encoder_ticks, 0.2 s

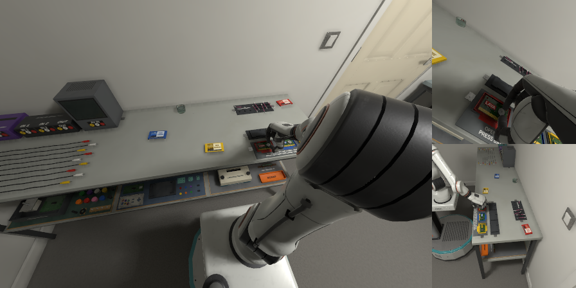R joints 46 -3 135 48 40 -100, 449 -221 21, 4 6 -100, 100 -1 4, 7, tips 24 46 155, 25 84 157, 9 64 90, -15 61 80, -32 59 72. Torso joints 376. Base. Camera 16 143 636, 62 -10 -78, -16 -99 0
2573,2019,3578,2590,2507,905,7,24,46,155,25,84,157,9,64,90,-15,61,80,-32,59,72,376,0,0,2048

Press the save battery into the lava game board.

2596,2026,3575,2579,2551,892,7,24,46,154,25,87,157,9,61,101,-15,58,87,-31,56,79,376,0,0,2048
